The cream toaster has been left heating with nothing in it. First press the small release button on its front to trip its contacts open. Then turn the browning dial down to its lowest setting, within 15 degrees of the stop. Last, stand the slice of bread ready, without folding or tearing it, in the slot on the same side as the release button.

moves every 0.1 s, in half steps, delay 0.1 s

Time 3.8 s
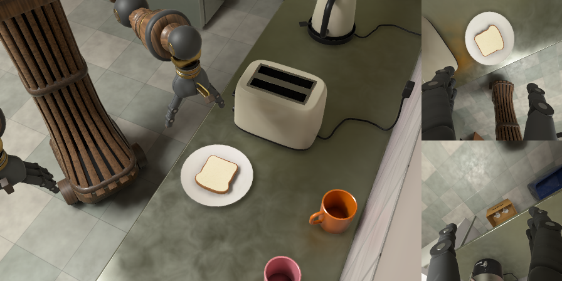C554 R381725377500600500585500553126t500425645i523574647m500574647r477574647e338695446 L481725440500600500415500447126t500576645i523426647m500426647r477426647e438695508

hold
Li500498499r500498499
Li500490495r500490495
Li500486493r500486493
Li500480489r500480489
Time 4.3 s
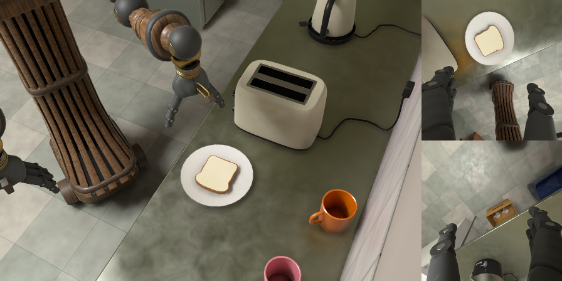C554 R381725377500600500585500553126t500425645i523574647m500574647r477574647e338695446 L481725440500600500415500447126t500576645i523424645m500426647r477424645e438695508

Li500485491r500485491
Li500487491r500487491
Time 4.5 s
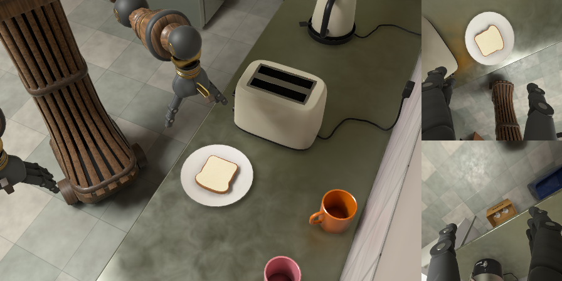C554 R381725377500600500585500553126t500425645i523574647m500574647r477574647e338695446 L481725440500600500415500447126t500576645i523412640m500426647r477412640e438695508

Li500491492r500491492
hold
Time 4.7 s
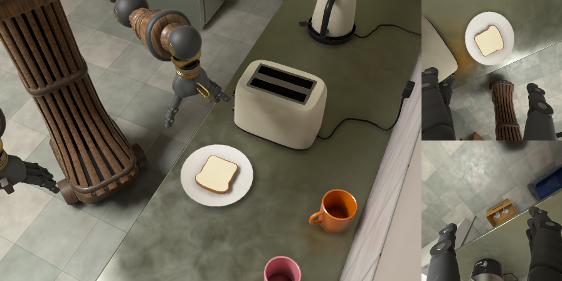C554 R381725377500600500585500553126t500425645i523574647m500574647r477574647e338695446 L481725440500600500415500447126t500576645i523404635m500426647r477404635e438695508

Lt500499500i500496497m500501500r500496497
L498504503498500499500t500491500m500509500
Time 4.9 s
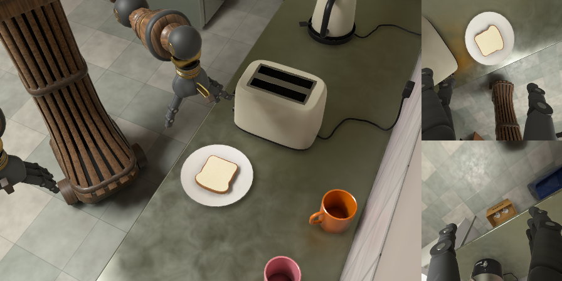C554 R381725377500600500585500553126t500425645i523574647m500574647r477574647e338695446 L481725440500600500415500447126t500576645i523399630m500426647r477399630e438695508

L494510506495502497500t500488500m500512500
R499498502 L491524511487506495500t500489500m500511500
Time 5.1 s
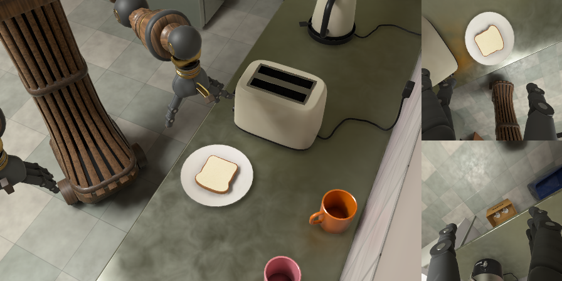C554 R381726377500600500585500553126t500425645i523574647m500574647r477574647e338695446 L481726440500600500415500447126t500573645i523397629m500429647r477397629e438695509

L491536515479508492500t500491499m500511499
L493546519474508489500t500492500m500511500
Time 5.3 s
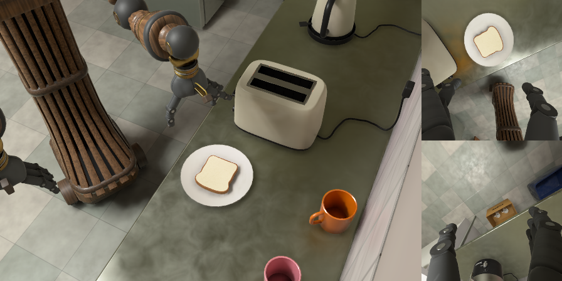C554 R381726377500600500585500553126t500425645i523574647m500574647r477574647e338695446 L480728440502600495414500449110t500565645i523397629m500437647r477397629e437700512

L496550519470510484500t500493500m500511500
L499552518468512483500t500494500m500512500
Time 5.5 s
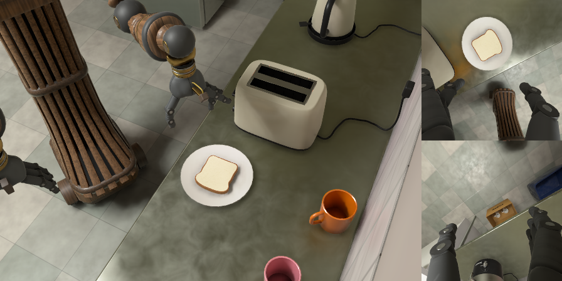C554 R381726377500600500585500553126t500425645i523574647m500574647r477574647e338695446 L480732442505599488413498451102t500562645i523397629m500442647r477397629e434708518

L501552517468512483500t500493500m500512500
L501550517468512483500t500493499m500512500
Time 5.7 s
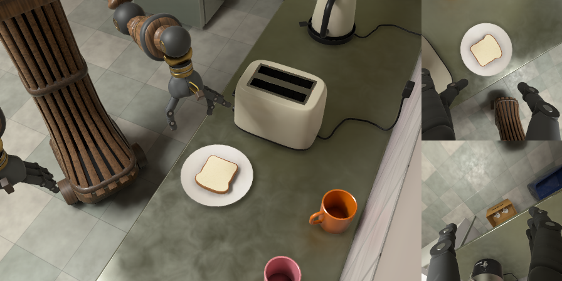C554 R381725377500600500585500553126t500425645i523574647m500574647r477574647e338695446 L480739444511596473410498456089t500557646i523397629m500450647r477397629e431716526

L499550518467512481500t500492499m500512500
L495550520467510481500t500491500m500512500
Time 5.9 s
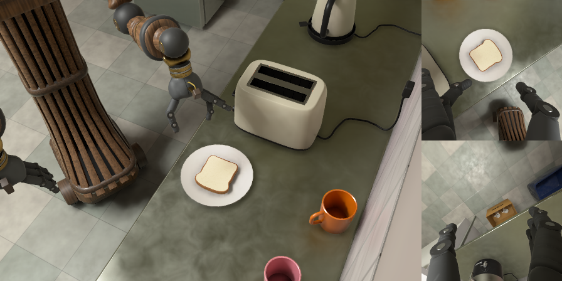C554 R381725377500600500585500553126t500425645i523574647m500574647r477574647e338695446 L480744445516591462408499460079t500554645i523397629m500458647r477397629e428723535

L493550524469510482500t500491500m500512500
L490552529469512482500t500490500m500512500
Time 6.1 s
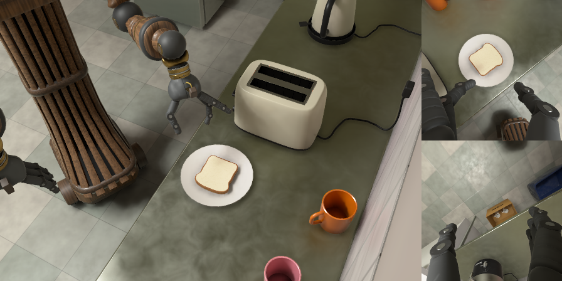C554 R381725377500600500585500553126t500425645i523574647m500574647r477574647e338695446 L479750447520584450407501464067t500549645i523397629m500464647r477397629e424728545

L484554535467512481500t500491500m500505500
L480554542467510481500t500489500m500505500
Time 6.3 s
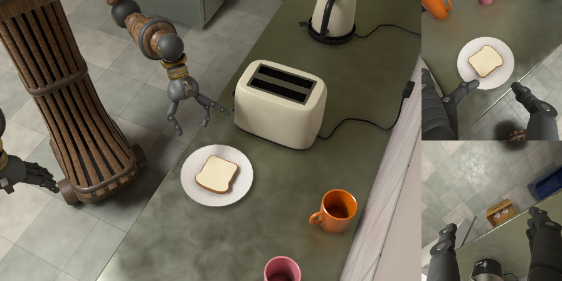C554 R381725377500600500585500553126t500425645i523574647m500574647r477574647e338695446 L479754449523579443406503467059t500546645i523397629m500470647r477397629e421732555

L475554550467510481500t500488500
L473554561467508478500t500488500
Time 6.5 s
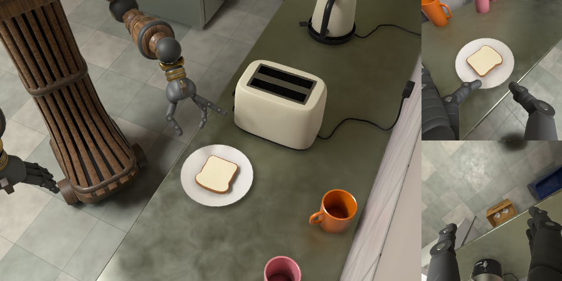C554 R381725377500600500585500553126t500425645i523574647m500574647r477574647e338695446 L477760453526569433405507471049t500541645i523397629m500474647r477397629e417734567

L475552569468504476500t500498500m500502500
L481544575470498475500t500492498i500502502m500514496r500502502
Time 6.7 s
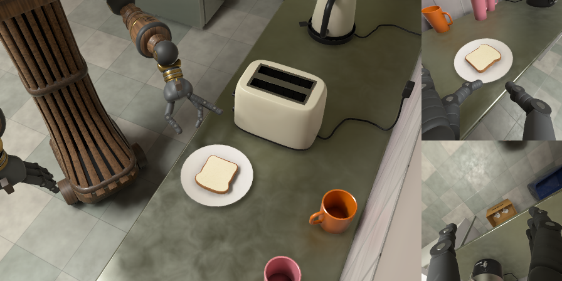C554 R381725377500600500585500553126t500425645i523574647m500574647r477574647e338695446 L474766458528559424404511473041t500534645i523397629m500476647r477397629e412735579

L491534578472494472500t500495500i500501500m500501500r500501500
L505524577477486472500t500492498i500501501m500508497r500501501
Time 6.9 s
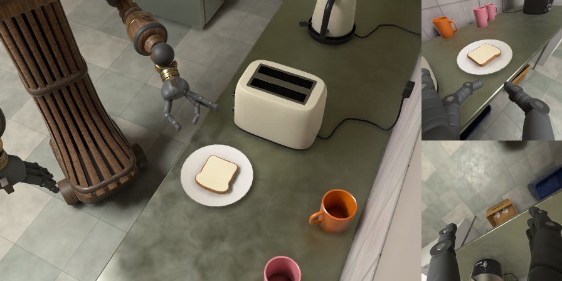C554 R381725377500600500585500553126t500425645i523574647m500574647r477574647e338695446 L471772468533544417406518472034t500531645i523397629m500479646r477397629e408735589

L521514571481480473500t500497501i500499499m500493502r500499499
L524504554487482476500i500497497r500497497
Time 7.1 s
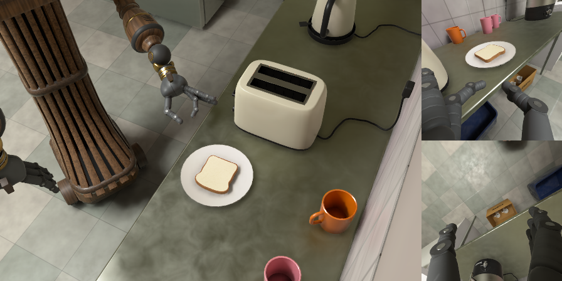C554 R381725377500600500585500553126t500425645i523574647m500574647r477574647e338695446 L472774477541533415409525466027t500526645i523400631m500482645r477400631e404733597

L521498536493484484500t500500501i500498498r500498498
L521498524496486491500i500498498r500498498
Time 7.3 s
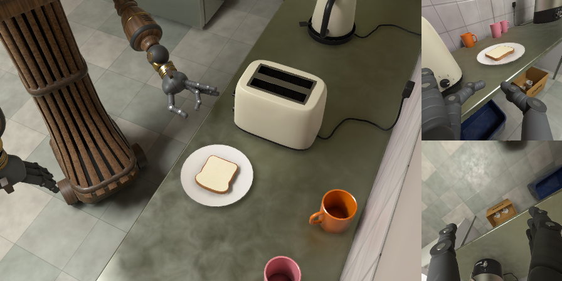C554 R381725377500600500585500553126t500425645i523574647m500574647r477574647e338695446 L475775483550524417415531458028t500525645i523399631m500479646r477399631e403732600

L520500521498486492500i500497497m500499500r500497497
L517500522501488491500
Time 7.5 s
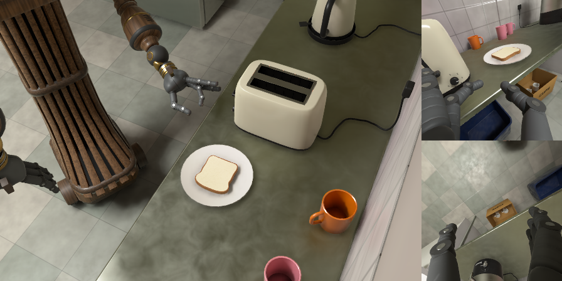C554 R381725377500600500585500553126t500425645i523574647m500574647r477574647e338695446 L477774486555521419418533453031t500525645i523400631m500477647r477400631e402732601

L522498525500486488500
L539494537499476486500
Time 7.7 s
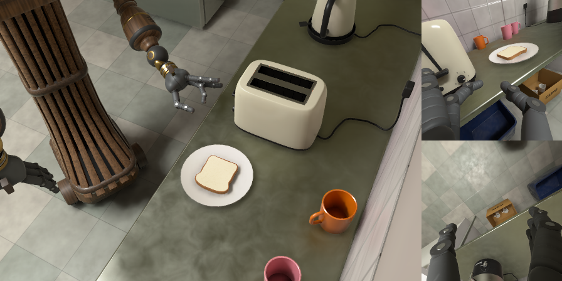C554 R381725377500600500585500553126t500425645i523574647m500574647r477574647e338695446 L479774489559519421421536450031t500525645i523400631m500477647r477400631e402732602

L552494545503468483500
L560496547506464485500
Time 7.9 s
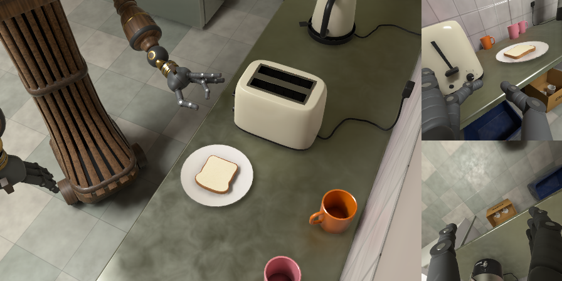C554 R381725377500600500585500553126t500425645i523574647m500574647r477574647e338695446 L482774491564516425425539446031t500525645i523400631m500477647r477400631e402732602

L562496544509464489500
L562500541512464491500
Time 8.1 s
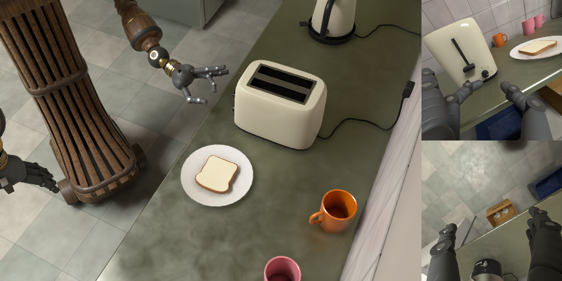C554 R381725377500600500585500553126t500425645i523574647m500574647r477574647e338695446 L490773498576513436438545436031t500525645i523400631m500476647r477400631e403732601

L557500536513466494500
L553502529513468498500
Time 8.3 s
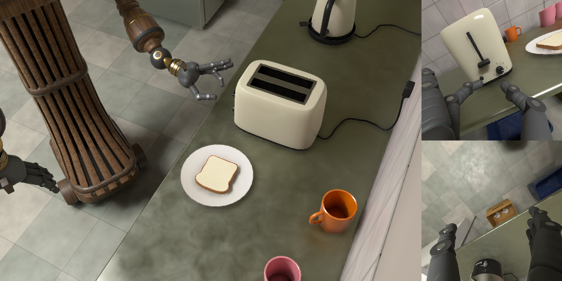C554 R381725377500600500585500553126t500425645i523574647m500574647r477574647e338695446 L497773503584513447449550430031t500525645i523400631m500476647r477400631e405732600

L543504521512474503500
L531502511510482503500
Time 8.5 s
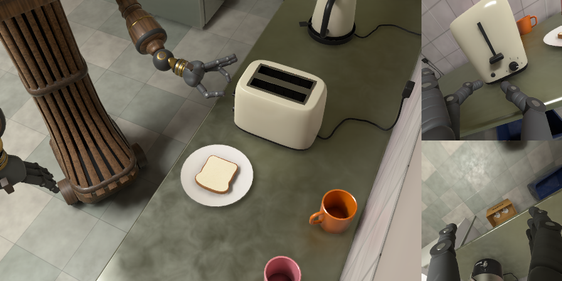C554 R381725377500600500585500553126t500425645i523574647m500574647r477574647e338695446 L503774507590514458457554427031t500525645i523400631m500476647r477400631e407733597

L519502504505490503500
L508502502502496501500
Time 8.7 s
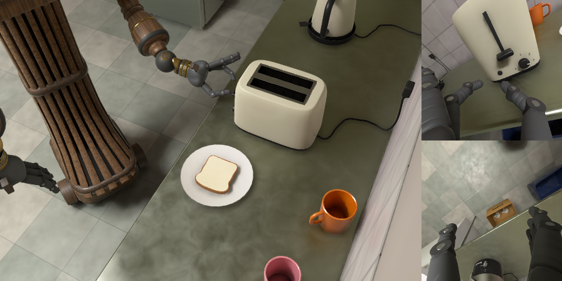C554 R381725377500600500585500553126t500425645i523574647m500574647r477574647e338695446 L507774508592517465462556427031t500525645i523400631m500476647r477400631e409733595

hold
hold
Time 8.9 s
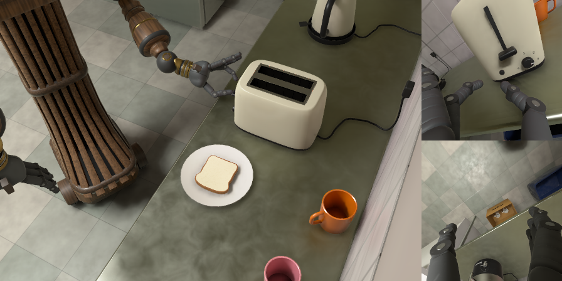C554 R381725377500600500585500553126t500425645i523574647m500574647r477574647e338695446 L508775508593518467463557426031t500525645i523400631m500476647r477400631e409733594

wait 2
L500498500
L500496500
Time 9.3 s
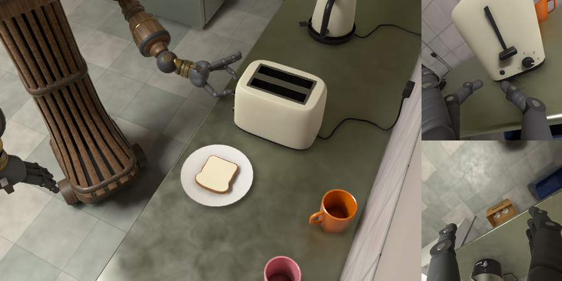C554 R381725377500600500585500553126t500425645i523574647m500574647r477574647e338695446 L508775508593518467463557426031t500525645i523400631m500476647r477400631e409733594

hold
hold
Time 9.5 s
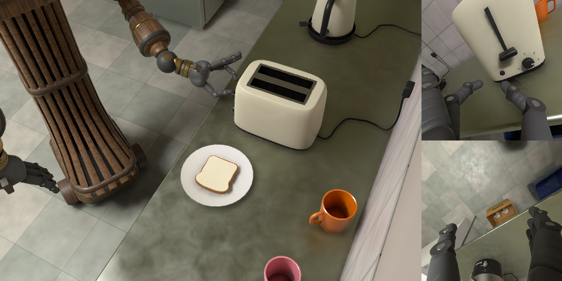C554 R381725377500600500585500553126t500425645i523574647m500574647r477574647e338695446 L508774508593518467463556426031t500525645i523400631m500476647r477400631e409733594

hold
L507500497
L516500493
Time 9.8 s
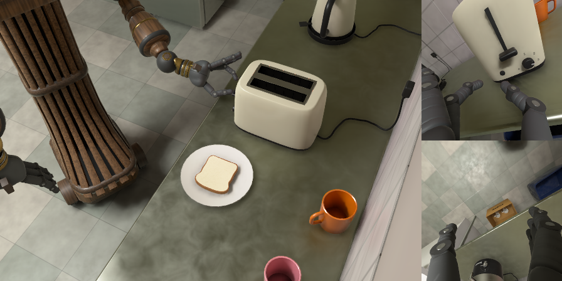C554 R381725377500600500585500553126t500425645i523574647m500574647r477574647e338695446 L508774508593518467463557426031t500525645i523400631m500476647r477400631e409733594

L525500489
L528502489
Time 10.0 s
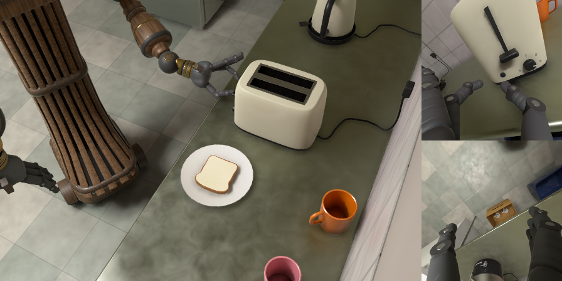C554 R381725377500600500585500553126t500425645i523574647m500574647r477574647e338695446 L510774507593517467463556426031t500525645i523400631m500476647r477400631e410734593

L525502489
L517500491
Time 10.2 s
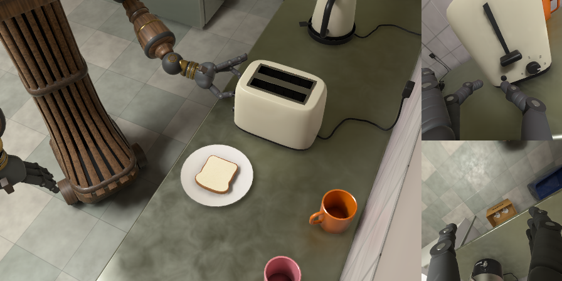C554 R381725377500600500585500553126t500425645i523574647m500574647r477574647e338695446 L513774506593517467463557426031t500525645i523400631m500476647r477400631e413734591

L513498494
L510498494
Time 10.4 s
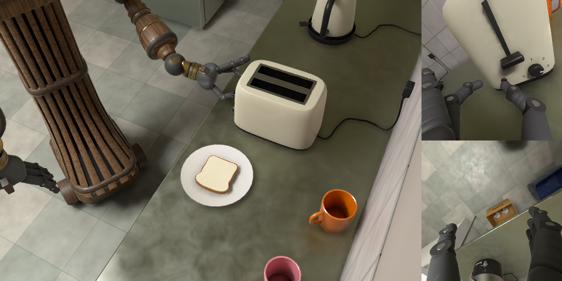C554 R381725377500600500585500553126t500425645i523574647m500574647r477574647e338695446 L515775505593518467463556426031t500525645i523400631m500476647r477400631e414734590

L507500497
hold
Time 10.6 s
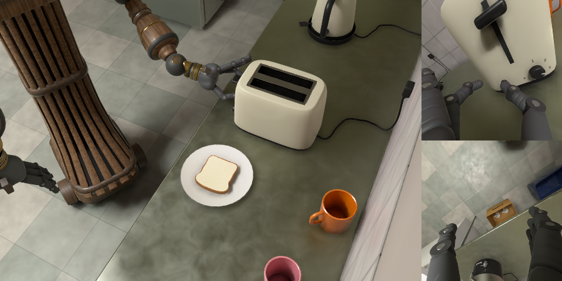C554 R381725377500600500585500553126t500425645i523574647m500574647r477574647e338695446 L516775504593518467463557426031t500525645i523400631m500476647r477400631e415734589

hold
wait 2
L491500504t500501500
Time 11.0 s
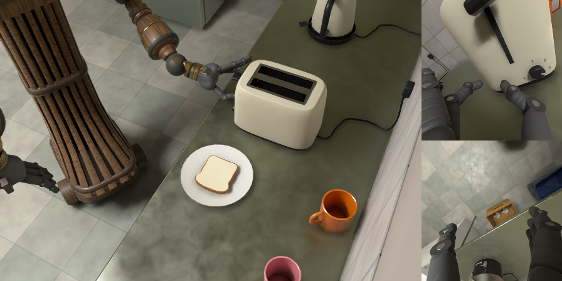C554 R381725377500600500585500553126t500425645i523574647m500574647r477574647e338695446 L516775504593518467463557426031t500525645i523400631m500476647r477400631e415734589

L476500502501502498500
L461504484507506497500
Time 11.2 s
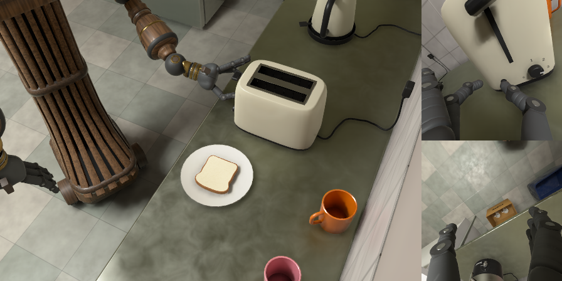C554 R381725377500600500585500553126t500425645i523574647m500574647r477574647e338695446 L514775505593518466463557427031t500525645i523400631m500476647r477400631e415734590

L451508461513510494500
L452510444520512491500
